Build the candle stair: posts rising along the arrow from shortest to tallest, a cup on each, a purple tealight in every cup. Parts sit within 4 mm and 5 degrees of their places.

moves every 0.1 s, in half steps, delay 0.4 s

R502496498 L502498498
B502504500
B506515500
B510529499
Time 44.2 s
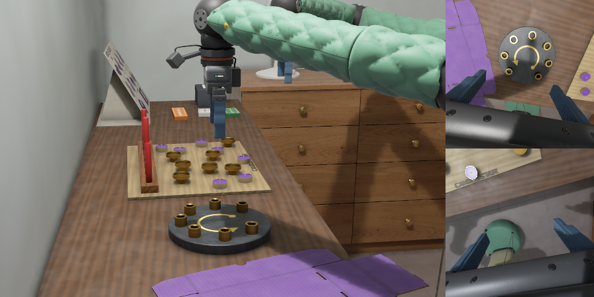C516 R545584708500600500492500600110e621547808 L496581549500600500492500600110e591541465

R501496488 L501502488 B515540499
B518548500
B520553500
B520552499
B517546499
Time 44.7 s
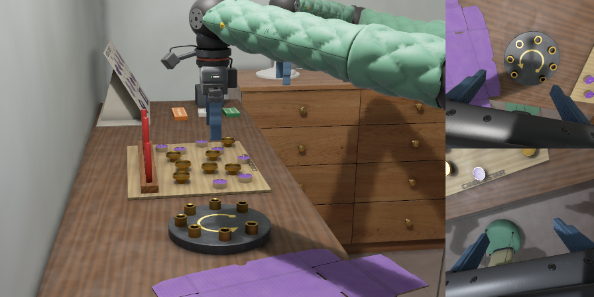C516 R542584697500600500492500600110e616547796 L493581538500600500492500600110e588541453

B513536500
B509524501
B504510501
hold
hold
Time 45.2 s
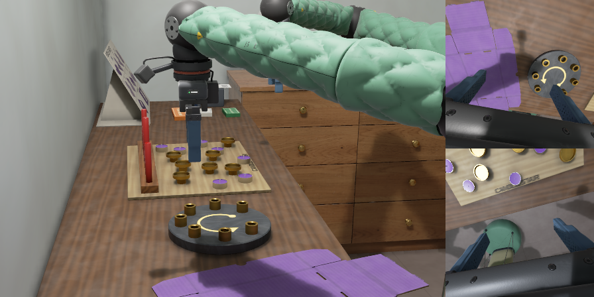C516 R535583670500600500492500600110e611547771 L485581511500600500492500600110e580540428

hold
hold
hold
hold
hold
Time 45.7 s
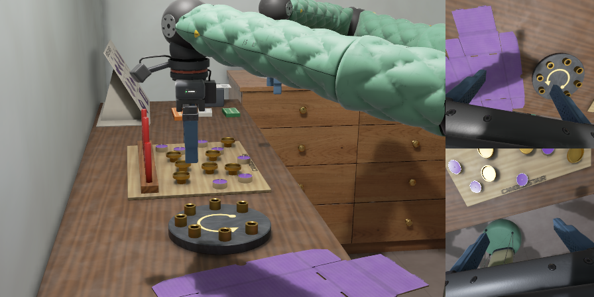C516 R534584669500600500492500600110e609547768 L485580509500600500492500600110e579540425

R502496500500500500460 L506496499
R489488495500500500460 L518494496
R473480491500500500460 L536490494
R444478484500498500460 L563482490
R417482476500498502470 L589476489
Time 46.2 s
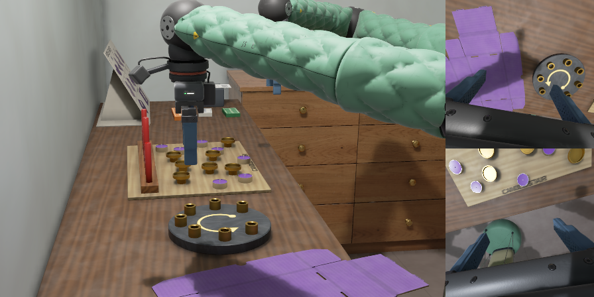C516 R534584668500600500492500600110e609547768 L485581509500600500492500600110e579541425

R403490474500498502500e415484452 L603472488e552492461
R401496474e419484450 L605472489
R397498474500496502500e416486444 L608470491
R395502474 L608470491
R395504474500498502500 L607472489
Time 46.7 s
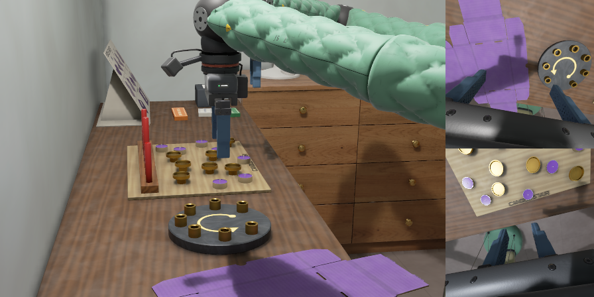C516 R516580664500600500491500600040e595544761 L503576507500600500492500600110e590540416

R395508474500498502500 L607472489
R399510474500496502500e423498433 L605472489e553498470
R397510474e424496429 L607470489e555494472
R399512476500498502500e426502427 L605472489e554500474
R399518478500498502500e428508423 L598474492e548498479
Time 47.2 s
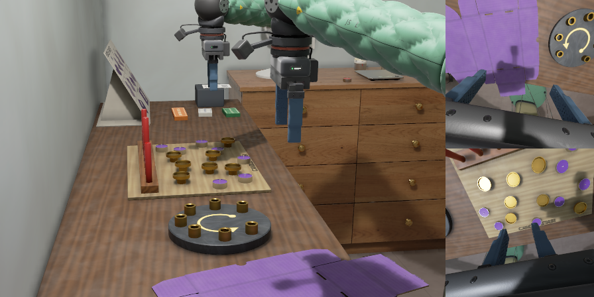C516 R487582657501600499488501599040e575542747 L532569504499600500492500600110e607539405

R401524478500498502500e432510422 L574480495e533500487
R407528479500498502500 L548484497
R436528486 L524492500
R465524493
R488510499
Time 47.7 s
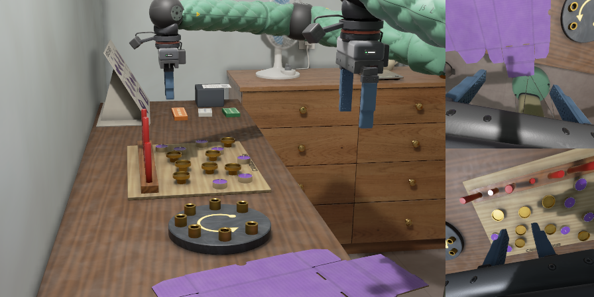C516 R458587650501600499486501599040e558542729 L558563502499600500492500600110e623537398

R498500502
R502496502500498502500
hold
R502498502
hold
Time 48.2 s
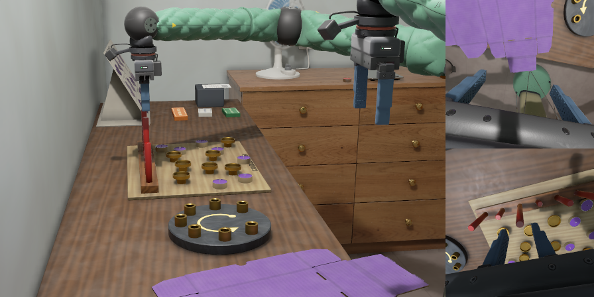C516 R448592648500600500485500599040e552544722 L561562501500600500492500600110e625537397

hold
R504496502 L504496502
R504494502 L504494502
hold
L502496502
hold
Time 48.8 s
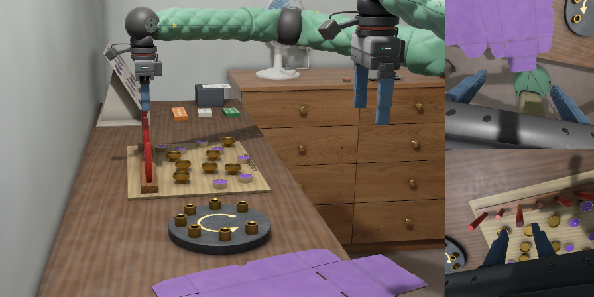C516 R448592648500600500485500599040e552544722 L561562501500600500492500600110e625538397

hold
R502510502
R502522502
R502534502
R500542502
R500536502
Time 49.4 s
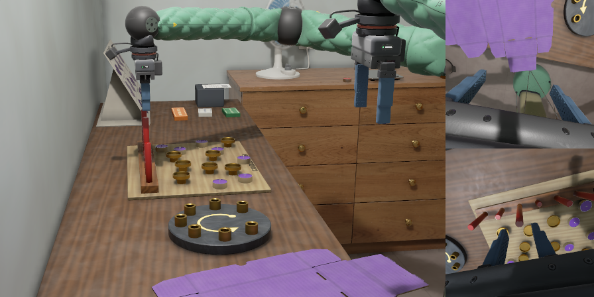C516 R449593648500600500485500599040e552544722 L561562501500600500492500600110e624537397

R502522500
R504510500
hold
R502498502
R502498502500500500467
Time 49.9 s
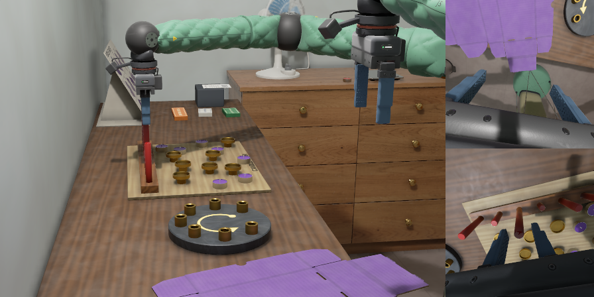C516 R448602648500600500485500599040e552549722 L561562501500600500492500600110e624537397

hold
hold
hold
hold
hold
R502494502
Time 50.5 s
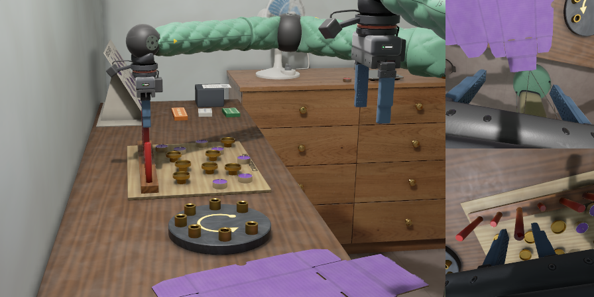C516 R449603648500600500485500599021e552549723 L561562501500600500492500600110e624537397

R502480502
R502462500
R502434500
R506412495e490462479
R519408474
R533416452
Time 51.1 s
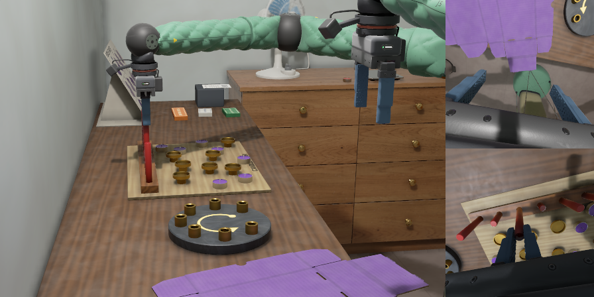C516 R448600648500600500485500599014e552547722 L561562501500600500492500600110e624537397

R543440433
R552458420
R556474414
R558480414
R560488414e480490466
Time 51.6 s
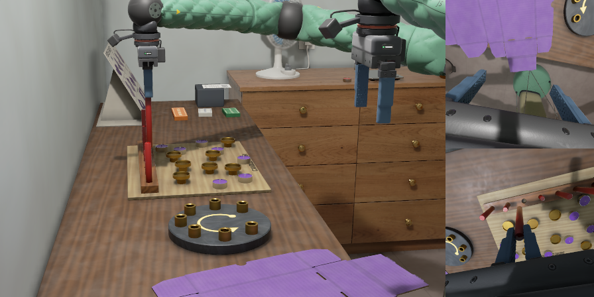C516 R453579641500600500485500599014e552538720 L561561501500600500492500600110e624538397

R560492414
R559498412
R559502410
R559506412
R558508414e472498447
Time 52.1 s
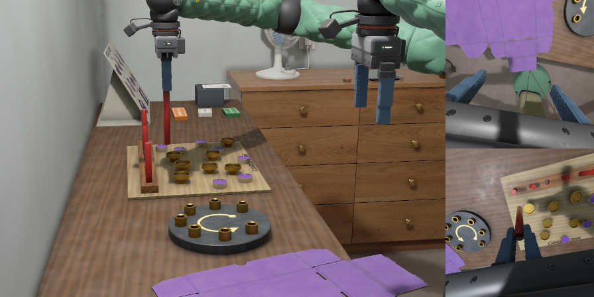C516 R468574617500600500485500599014e548534713 L561562501500600500492500600110e624537397

R558508416
R560510414
R560514414
R558514416
R556516416e473504432
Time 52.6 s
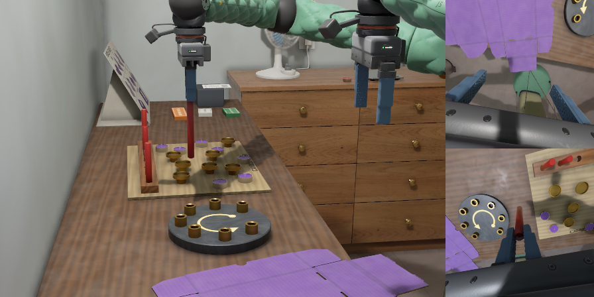C516 R484576591500600500485500599014e542532702 L561562501500600500492500600110e624538397

R558520414e475500428
R558522416e474510426
R556524418e477514428
R552528422
R549532429
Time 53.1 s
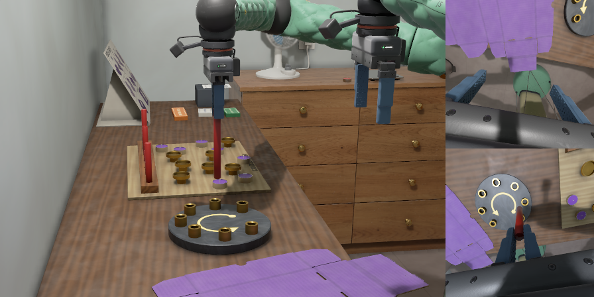C516 R500581567500600500485500599014e536532686 L561562501500600500492500600110e624537397

R534530454
R518526478
R506514495
hold
R502496504500502500500
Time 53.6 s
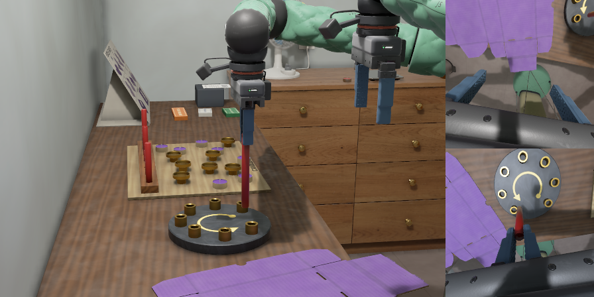C516 R513589545500600500485500599014e531535670 L561562501500600500492500600110e624537398

hold
hold
hold
R500498502
R498502504
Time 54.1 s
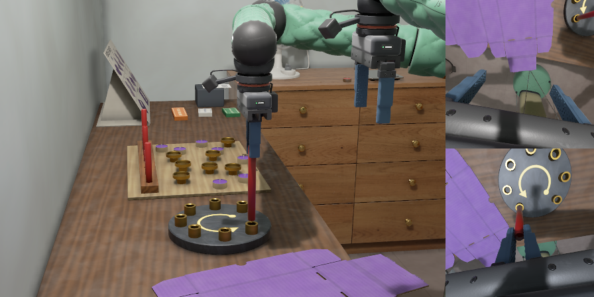C516 R514592543500600500485500599014e531536669 L561562501500600500492500600110e624537398

R498504504
R498502502
R500504502
R500508502
R502508502
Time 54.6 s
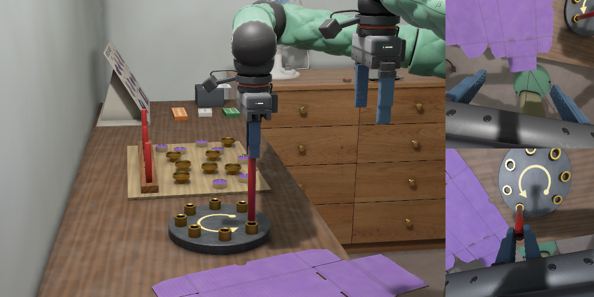C516 R514593544500600500485500599014e531537669 L561562501500600500492500600110e624537398

R502508502
R502514502
R500498502
hold
hold
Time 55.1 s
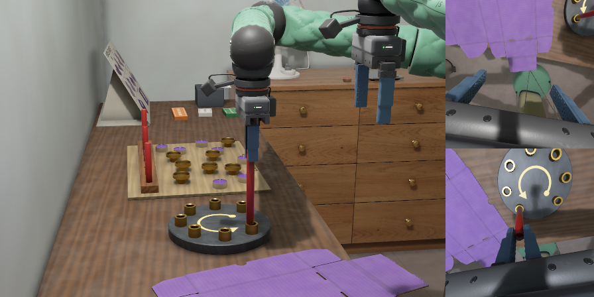C516 R513594544500600500485500599014e530537669 L561562501500600500492500600110e624537398

hold
hold
hold
R502490502
R502484502500498500500
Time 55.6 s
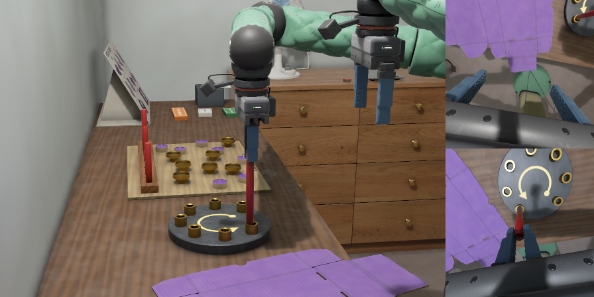C516 R513594543500600500485500599014e530537669 L561562501500600500492500600110e624537398

R502486502
hold
hold
R502496502
hold
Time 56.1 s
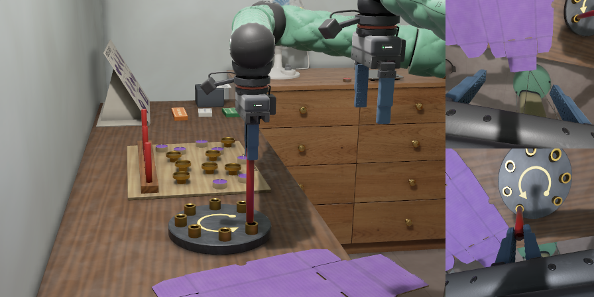C516 R513593543500600500485500599014e530537669 L561562501500600500492500600110e624537398

hold
R504498502
R504500502
R506502501
R506502503
R504504504
R504506502
R504508502
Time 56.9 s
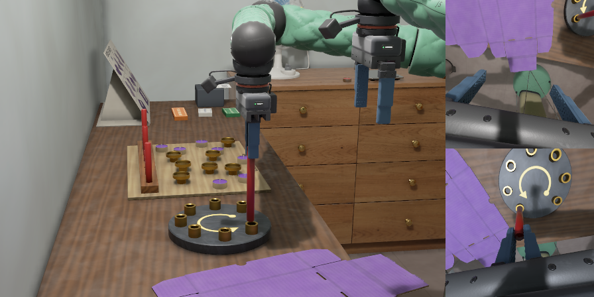C516 R514593543500600500485500599014e530537669 L561562501500600500492500600110e624537398

R502508502
R502508502
R502508502
R502508502
R502508502
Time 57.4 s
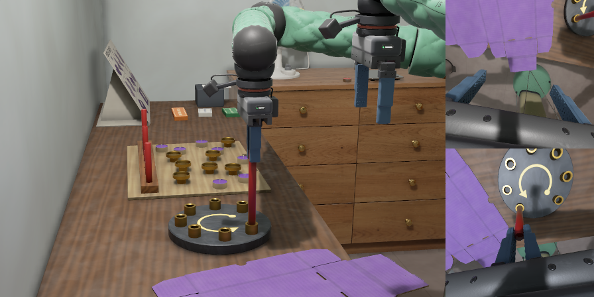C516 R514595543500600500485500599014e530538669 L561562501500600500492500600110e624537398

R502508502
R502508502
R502504502
R502500502
hold
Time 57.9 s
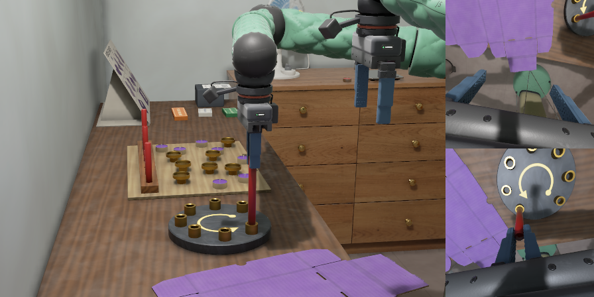C516 R514598543500600500485500599014e530540669 L561562501500600500492500600110e624537398

R502500502498502500500
hold
hold
R502498502500500500500
hold
hold
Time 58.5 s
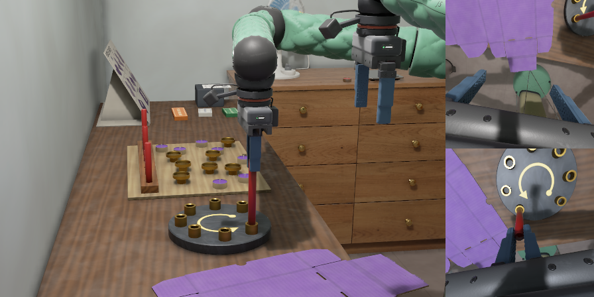C516 R514599543500600500485500599014e530540669 L561562501500600500492500600110e624537398

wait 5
R502496502500500500526
hold
hold
hold
R502494502
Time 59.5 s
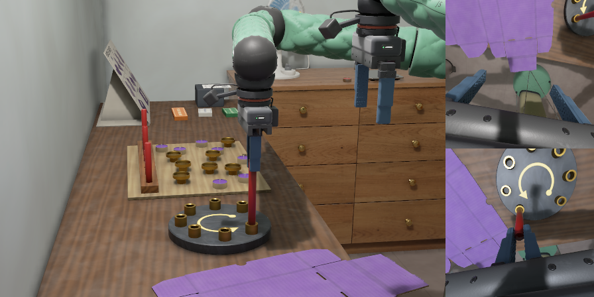C516 R514599543500600500485500599014e530540669 L561562501500600500492500600110e624537398

R502482502
R500466504
R499454506
R496452517
R482462542
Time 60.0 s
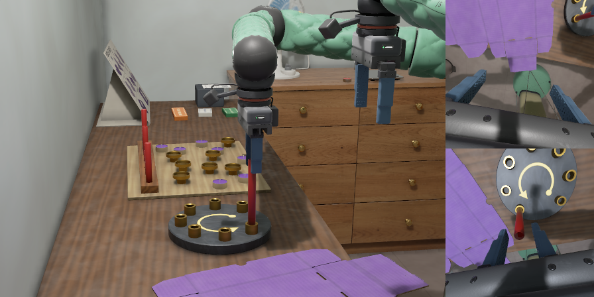C516 R514599543500600500485500599040e530540669 L561562501500600500492500600110e624537398

R469474569498502500500
R461484586498504500500
R457490595e519504566
R455492595502502500500
R456492597502504500500
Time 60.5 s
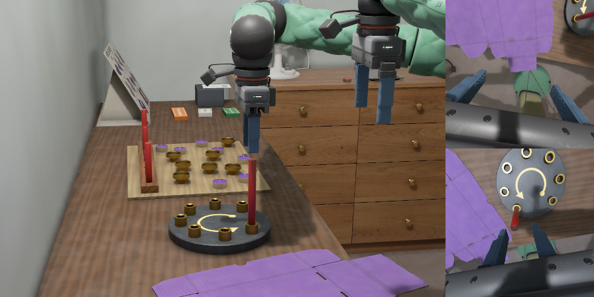C516 R511588550500600500486500599040e532536677 L561562501500600500492500600110e624537398

R457494595500504500500
R454496599
R456498597500504500500e524510554
R456498597e525506552
R455496595500504502500
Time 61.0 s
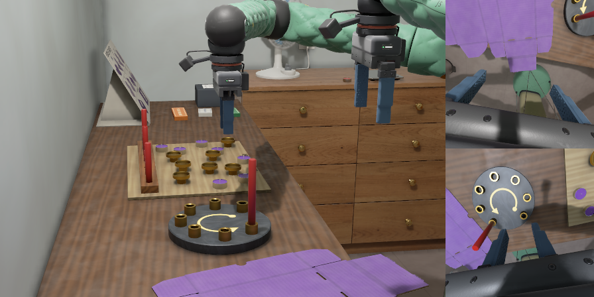C516 R497586578500600500489500599040e539537698 L561562501500600500492500600110e624538397

R455498595
R456500597500502500500
R454500599502504500500
R456500597e522510534
R458502597500504500500e521508532
